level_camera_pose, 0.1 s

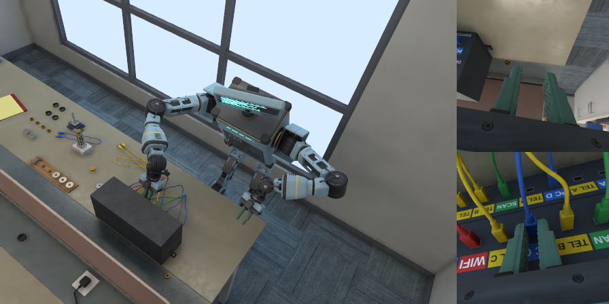R -228 1419 980, -22 92 -33, 83 1 -55, 13. L 230 1372 865, -46 77 -45, 70 0 -72, 27. Base. Camera 1568, 9 72 68, 99 -12 0
R443855495478592467583501445013 L558843466454577455570500428027 B500500500

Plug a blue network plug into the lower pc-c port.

R441855493477591466583500445000 L557843466454577456570500428027
